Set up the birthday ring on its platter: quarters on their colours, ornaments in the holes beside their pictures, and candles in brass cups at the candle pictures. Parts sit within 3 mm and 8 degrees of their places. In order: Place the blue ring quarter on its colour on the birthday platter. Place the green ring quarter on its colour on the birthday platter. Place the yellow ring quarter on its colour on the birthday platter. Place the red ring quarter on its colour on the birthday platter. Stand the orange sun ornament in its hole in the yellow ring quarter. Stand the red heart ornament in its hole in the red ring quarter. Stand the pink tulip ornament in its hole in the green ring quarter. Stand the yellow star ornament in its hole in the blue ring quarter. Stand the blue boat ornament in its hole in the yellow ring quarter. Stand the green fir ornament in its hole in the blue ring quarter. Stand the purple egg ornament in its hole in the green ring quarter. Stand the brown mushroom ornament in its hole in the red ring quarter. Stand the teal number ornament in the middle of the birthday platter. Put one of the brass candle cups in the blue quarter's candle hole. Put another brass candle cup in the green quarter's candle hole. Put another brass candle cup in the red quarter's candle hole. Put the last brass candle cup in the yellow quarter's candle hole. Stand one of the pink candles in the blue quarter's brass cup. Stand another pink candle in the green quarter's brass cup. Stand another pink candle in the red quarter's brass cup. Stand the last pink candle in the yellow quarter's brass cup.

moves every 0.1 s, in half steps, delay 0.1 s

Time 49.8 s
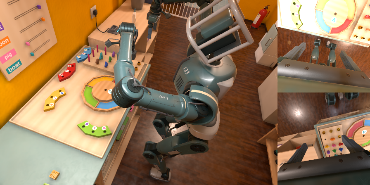C548 R540648508500600500467500406110e612595529 L503652421500600501532499595110e507609346

hold
B500499502
B499498508
B498495516
B496493523
B495490531
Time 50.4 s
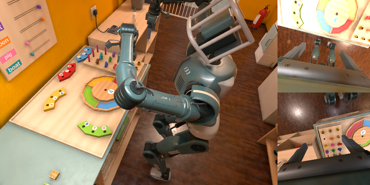C548 R538648507500600500470500405110e610595530 L503652418500600501529499596110e509609345

B494488538
B494486545
B493484552
B492481558
B491480563
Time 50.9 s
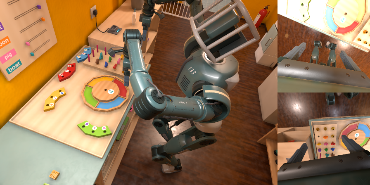C548 R528648500500600500486500401110e597595534 L509652408500600501512499599110e525609336

B491478568
B491477573
B490476576
B490475579
B489474581
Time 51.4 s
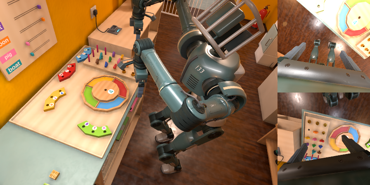C548 R514648487500600500513500401110e572595538 L520652392499600501485499599110e555609328

B489474583
B489473583
B489473584
B490474583
B490474581
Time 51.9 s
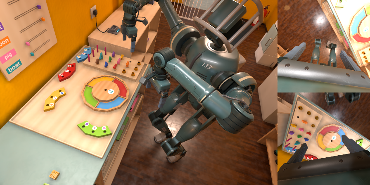C548 R504648467500600500544500410110e543595533 L539652379499600500455499589110e591609328

B490475579
B490476576
B490477572
B491478568
B491480563
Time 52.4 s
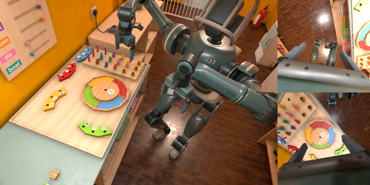C548 R500648447500600500567500426110e518595521 L559652372499600500432499573110e624609339

B492482558
B493484552
B494486545
B495488538
B496490531
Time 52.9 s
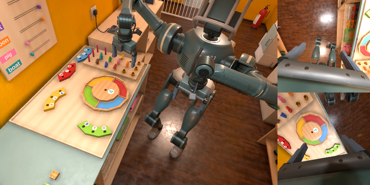C548 R501648432500600500581500441110e503595508 L573652371499600500419499558110e645609352

B496493524
B497495516
B499498508
hold
hold
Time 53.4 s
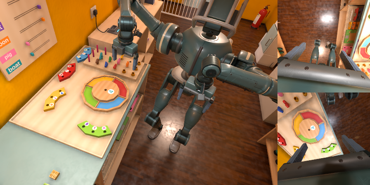C548 R502648428500600500584500447110e498595502 L578652371499600500415499552110e652609358

hold
hold
hold
hold
Re506494500
Re515482500
